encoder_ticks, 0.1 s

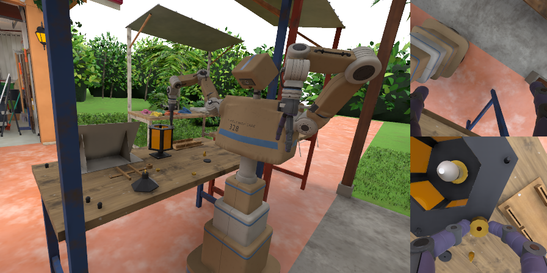R joints 33 138 -54 108 -67 33 -149, 93 -629 241, -1 -1 -100, -66 -75 1, 19, tips 0 -17 146, 0 18 146. L joints 156 34 -121 111 -84 51 9, 315 284 359, 0 0 -100, 82 57 0, 126, tips 0 75 146, 0 -74 147. Torso joints 493. Base. Camera 978 525 515, -72 -65 -24, -69 72 9
2427,3617,1435,3273,1283,2427,357,19,0,-17,146,0,18,146,3824,2437,669,3308,1093,2625,2154,126,0,75,146,0,-74,147,493,0,0,2048

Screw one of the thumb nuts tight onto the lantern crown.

2452,3602,1442,3270,1249,2412,616,4,0,-5,141,0,0,139,3824,2437,670,3308,1093,2625,2154,126,0,75,146,0,-74,147,493,0,0,2048
